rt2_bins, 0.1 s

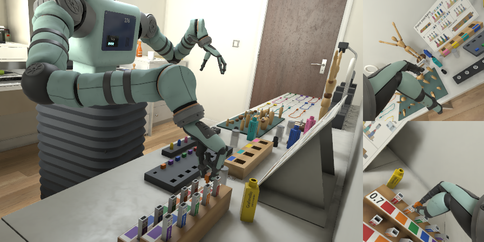R 593 -367 129, 2 1 -100, 98 -21 1, 0, tips 13 30 105, 13 47 106, 5 38 53. L 359 331 266, 0 0 -100, -100 0 0, 81, tips 13 10 103, 18 -89 104, 3 -90 105. Base. Camera 722 -863 396, -36 89 -29, 91 40 10

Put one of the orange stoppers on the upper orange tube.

0 129 128 127 128 128 128 255 128 128 128 128 128 128 128 128 128 128 128 128 128 128 128 0 128 128 128 128 128 128 128 128 128 128 128 128
